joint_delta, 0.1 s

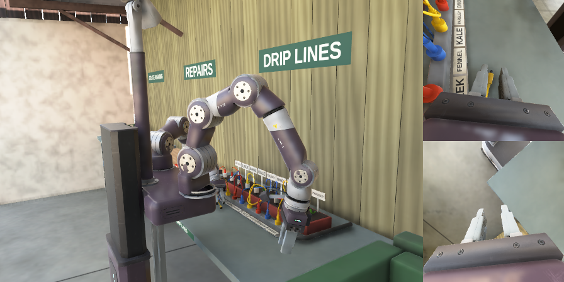R joints 60 15 39 98 -1 41 -29, 205 -449 181, -12 19 -97, 52 85 10, 32. L joints 34 70 50 17 -150 -89 -156, 406 286 38, -24 -76 -61, -95 31 -2, 25. Torso joints 800. Base. Camera -367 -1096 636, 46 87 -17, 88 -48 -4

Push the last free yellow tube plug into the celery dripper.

R501499500500500500499500 L490587419472489463500500 B500500500
